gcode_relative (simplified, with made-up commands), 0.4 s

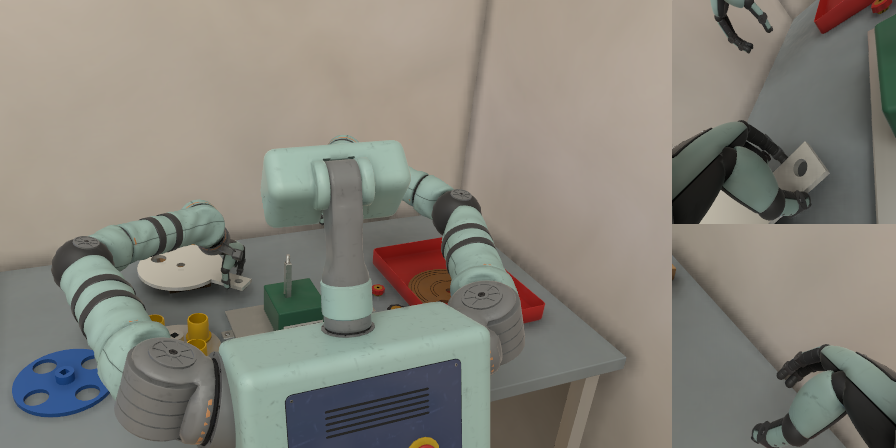R 752 -199 120, 0 0 -100, 100 4 0, 52, tips 13 7 104, 20 71 105, 5 72 105. L 659 20 39, 0 0 -100, -75 66 0, 22, tips 12 -15 104, 13 -61 105, 6 -38 52. Base. Camera -561 295 812, 82 -34 -45, -36 -93 5

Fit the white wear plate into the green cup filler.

T1 G91 G1 X0.0 Y-0.3 Z-0.1
T2 G91 G1 X21.4 Y-17.6 Z0.2 A0.0 B-0.1 C15.9 S6.8
